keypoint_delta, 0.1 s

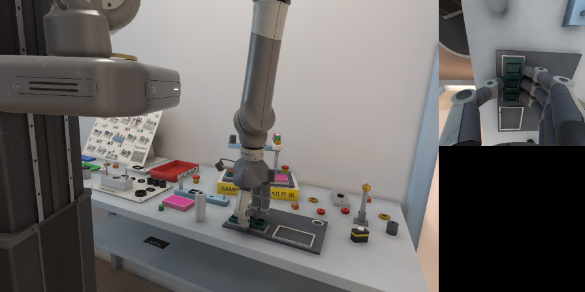R 96 352 697, 2 100 5, 45 -5 89, 32, tips 0 -28 174, 30 28 178, 0 28 177, -30 28 178. Base. Camera 385, 1 21 98, 100 -4 0

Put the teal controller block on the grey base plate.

R500502499502500506498500498t500499500i500501500m500501500r500501500 B500500500
